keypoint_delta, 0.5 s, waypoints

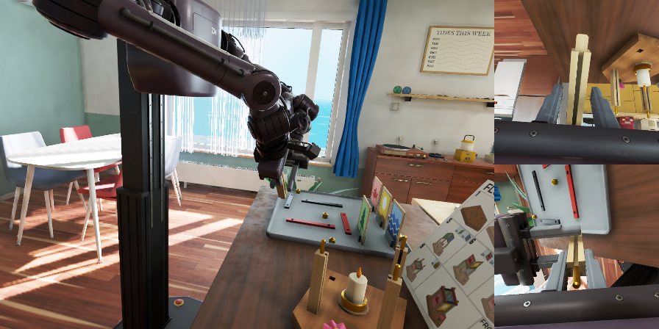R 95 200 681, 24 71 67, -25 71 -66, 20. L 108 233 716, -24 71 -66, 94 0 -34, 36. Base. Camera 422, 2 25 97, 100 -7 0

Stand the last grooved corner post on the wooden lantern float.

R497498482506511485510495500 L507476534501504503501503503 B500500500
